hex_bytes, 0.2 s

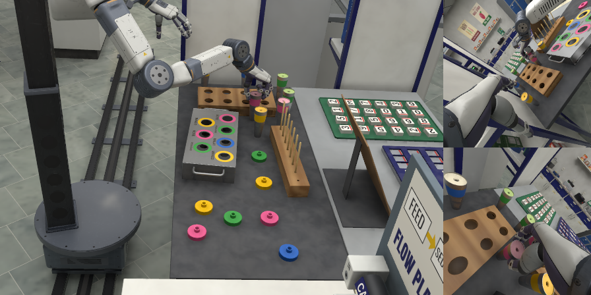R 183 852 1566, 0 100 0, 92 0 39, 38, tips 15 20 125, 24 74 126, 6 73 125, -10 40 66, -21 39 60. L -131 724 1759, 27 96 8, -92 23 32, 96, tips 15 12 123, 21 -106 124, 4 -106 125, -13 -107 122, -28 -104 102. Base. Camera 953, 4 57 82, 100 -7 0

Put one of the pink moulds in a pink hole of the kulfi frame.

7FD8047FA800800800CBD8138F87B47F47757E280077D7D58008007F38018007F3800800800800800800000800800800800800800800800800800800800800800800800800800
